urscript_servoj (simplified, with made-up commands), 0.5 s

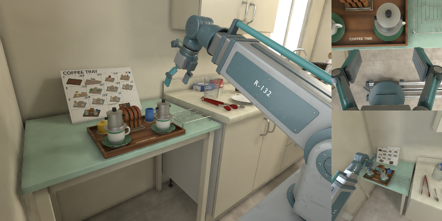R joints 5 117 17 17 2 -86 -4, 604 -40 261, 50 -1 -86, 0 -100 0, 80. Torso joints 616. Base. Camera 20 427 398, 77 -55 -33, -58 -82 1
servoj([0.0868, 2.0364, 0.017, 0.017, 0.0383, -1.5097, -0.0759])
rq_move(41)
set_torso([0.616])
set_base([0.000, 0.000, 0.0000])

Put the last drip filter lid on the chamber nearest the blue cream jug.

halt
